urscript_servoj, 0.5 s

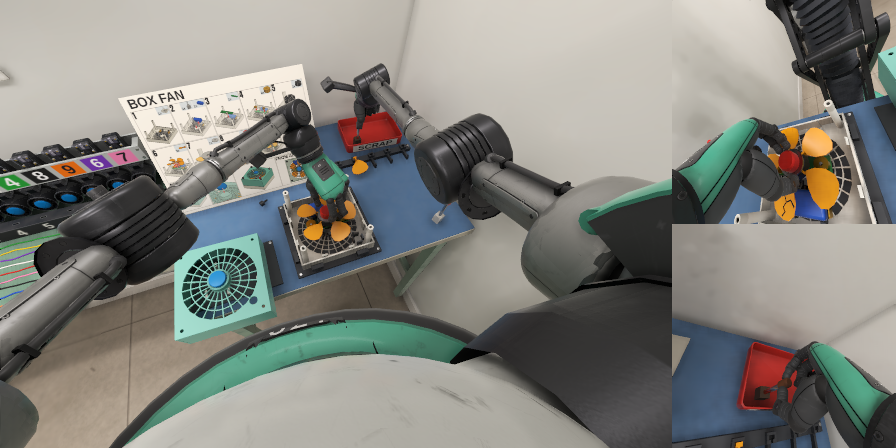R joints 57 7 -19 27 1 -48 32, 697 -262 891, 1 1 -100, 93 -36 1, 3, tips 17 33 107, 18 58 109, 6 44 68, -10 42 60, -22 40 54. L joints 60 -7 -71 40 89 -91 -109, 414 -86 896, 0 -1 -100, 87 49 -1, 39, tips 15 -19 124, 23 -73 125, 6 -74 125, -10 -40 66, -21 -39 60. Torso joints 379. Base. Head -15 59. Camera 74 -18 1421, 48 -13 -86, -26 -97 1
servoj([0.9899, 0.1137, -0.3265, 0.4766, 0.0092, -0.8357, 0.5653]) # right
rq_move(247) # right
set_thumb([0.017, 0.033, 0.107]) # right
set_index([0.018, 0.058, 0.109]) # right
set_middle([0.006, 0.044, 0.068]) # right
set_ring([-0.010, 0.042, 0.060]) # right
set_little([-0.022, 0.040, 0.054]) # right
servoj([1.0552, -0.1147, -1.2378, 0.6920, 1.5608, -1.5960, -1.9076]) # left
rq_move(151) # left
set_thumb([0.015, -0.019, 0.124]) # left
set_index([0.023, -0.073, 0.125]) # left
set_middle([0.006, -0.074, 0.125]) # left
set_ring([-0.010, -0.040, 0.066]) # left
set_little([-0.021, -0.039, 0.060]) # left
set_torso([0.379])
set_base([0.000, 0.000, 0.0000])
set_head([-0.2622, 1.0250])

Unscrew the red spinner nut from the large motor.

servoj([0.9666, 0.1296, -0.3205, 0.5687, 0.0165, -0.9008, 0.5557]) # right
rq_move(214) # right
set_thumb([0.017, 0.023, 0.107]) # right
set_index([0.017, 0.069, 0.108]) # right
set_middle([0.006, 0.044, 0.070]) # right
set_ring([-0.010, 0.042, 0.062]) # right
set_little([-0.022, 0.040, 0.056]) # right
servoj([1.0898, -0.0983, -1.3313, 0.7005, 1.6617, -1.5570, -1.9000]) # left
rq_move(188) # left
set_thumb([0.015, -0.027, 0.124]) # left
set_index([0.024, -0.069, 0.126]) # left
set_middle([0.006, -0.064, 0.125]) # left
set_ring([-0.010, -0.040, 0.067]) # left
set_base([0.000, 0.000, -0.0005])
